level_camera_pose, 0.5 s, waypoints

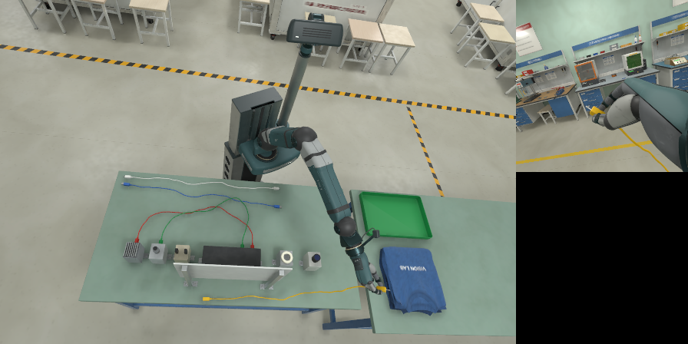R 568 980 153, 77 49 -40, -37 -17 -91, 0, tips 16 42 124, 15 66 125, 7 45 63. Base. Camera 2248, 12 85 51, 99 -14 0
R642745288577549460463483409000t500500500i500500500m500500500 B500500500

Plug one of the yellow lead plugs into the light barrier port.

R644712293588515454456486411000t502515494i503484495
